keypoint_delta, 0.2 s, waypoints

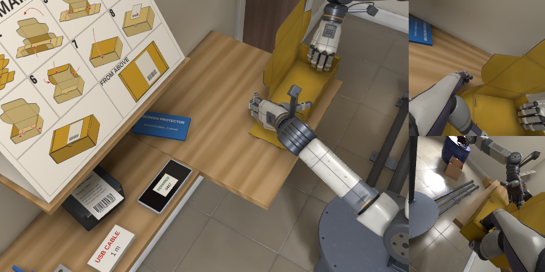R 367 971 1019, -1 100 -4, -35 -4 -94, 3, tips 16 34 124, 22 53 125, 4 51 124, -13 48 121, -27 50 110. L 213 927 841, 47 41 78, 88 -25 -40, 96, tips 15 30 112, 21 -123 113, 4 -123 115, -13 -124 111, -29 -119 91. Base. Camera 1809, 0 79 61, 100 0 0

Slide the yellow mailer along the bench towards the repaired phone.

R500500500498500495502500504t503533484i497478489m500492496r501495498l500500500 L500500500500500500500500500t500500500i500500500m500500500r500500500l500499499 B500512500
